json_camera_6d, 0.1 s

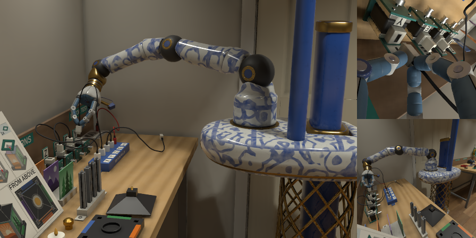R -359 11 1553, -22 84 -51, -4 -53 -85, 9, tips 0 -21 147, 7 1 144, -8 1 144. Base. Camera 510, 0 -97 -25
{"arm": {"position": [-0.359, 0.011, 1.553], "rotation": [0.975, 0.162, -0.149, -0.042, -0.525, -0.850], "gripper": 0.009, "thumb": [0.000, -0.021, 0.147], "index": [0.007, 0.001, 0.144], "middle": [-0.008, 0.001, 0.144]}, "base": [0.000, 0.000, 0.000]}

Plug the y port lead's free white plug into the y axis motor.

{"arm": {"position": [-0.359, 0.014, 1.554], "rotation": [0.975, 0.162, -0.153, -0.047, -0.524, -0.851], "gripper": 0.000, "thumb": [0.000, -0.021, 0.147], "index": [-0.005, -0.001, 0.138], "middle": [0.003, 0.001, 0.139]}, "base": [0.000, 0.000, 0.000]}
